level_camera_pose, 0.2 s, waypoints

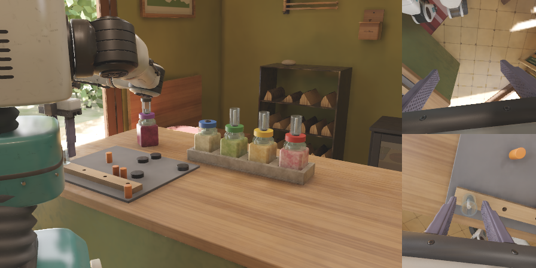R -420 374 1148, 0 100 0, 89 0 -46, 52. L -668 150 839, 0 100 0, -94 0 -34, 128. Base. Camera 439, 0 27 96, 100 0 0
R395593537500600500589500454052 L333537460500600500406500466128 B500500500

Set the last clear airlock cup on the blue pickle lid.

R395593537500600500589500454028
